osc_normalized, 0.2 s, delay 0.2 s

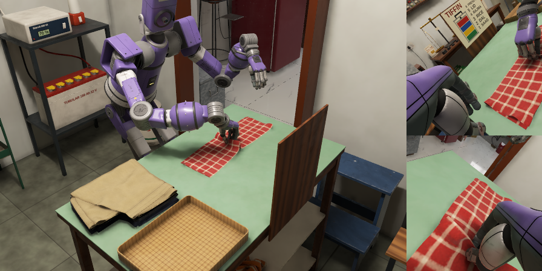R 552 -41 815, 0 1 -100, -3 100 1, 0, tips 17 43 121, 16 57 125, 4 54 124, -12 52 122. L 489 260 952, 15 -9 -98, -85 49 -18, 20, tips 15 -29 124, 21 -64 126, 4 -64 126, -12 -65 122. Base. Camera 1422 -1183 1766, -56 63 -54, 76 65 -2

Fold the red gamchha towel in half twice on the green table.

[-0.002, 0.000, 0.069, 0.000, 0.000, 0.000, 1.00, 0.001, 0.006, -0.003, 0.000, 0.000, 0.000, 0.000, 0.000, 0.000, 0.000, 0.000, 0.000, 0.000, 0.000, 0.000, 0.000, 0.000, 0.000, 0.57, 0.000, 0.000, 0.000, 0.000, 0.000, 0.000, 0.000, 0.000, 0.000, 0.000, 0.000, 0.000, 0.000, 0.000, 0.000]
